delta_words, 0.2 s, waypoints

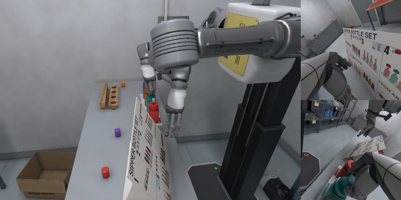R 10 516 969, 3 100 -1, 15 -1 -99, 22, tips 15 28 134, 25 66 135, 7 67 135, -11 47 60. L 86 487 627, 0 100 0, 20 0 98, 104, tips 9 10 133, 25 -112 135, 6 -113 135, -11 -113 131. Base. Camera 696, 0 51 86, 100 -1 0

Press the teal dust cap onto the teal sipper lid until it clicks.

R down 5 tipaway 0 close 14t501516496i499491497m499494498r500500500 L left 1 tipaway 0t500500500m500500500r500500500 B500500500
